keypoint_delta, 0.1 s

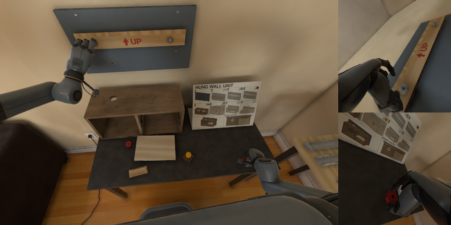R 422 760 266, 1 100 1, 49 -1 87, 15, tips 16 24 123, 25 67 125, 6 45 64, -13 42 57. L -333 291 584, -9 0 100, -50 87 -5, 25, tips 17 -18 107, 27 -75 109, 6 -44 74, -13 -40 67. Base. Head -9 52. Camera 811, 0 78 62, 100 0 0

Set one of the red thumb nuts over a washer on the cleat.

R486451507511500519495499494t503516497i499484495m500500500r500500500 L499500500499504499503496500t500500500i500500500m500500500r500500499
